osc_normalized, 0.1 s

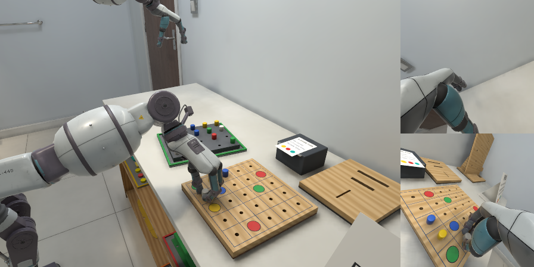R 519 -656 46, 0 1 -100, 19 -98 -1, 9, tips 21 44 153, 34 75 154, 8 72 154. L 879 -2 341, 0 0 -100, -100 0 0, 119, tips 22 14 152, 30 -130 154, 6 -130 154. Camera 174 -1078 512, 55 69 -47, 77 -64 -3

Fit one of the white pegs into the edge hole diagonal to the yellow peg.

[0.000, 0.000, 0.000, 0.000, 0.000, 0.000, 1.00, 0.000, -0.012, 0.006, 0.002, 0.010, 0.006, 0.000, 0.006, 0.001, 0.000, 0.001, 0.000, 0.000, 0.000, 0.000, -1.00, 0.000, 0.000, 0.000, 0.000, 0.000, 0.000, 0.000, 0.000, 0.000]
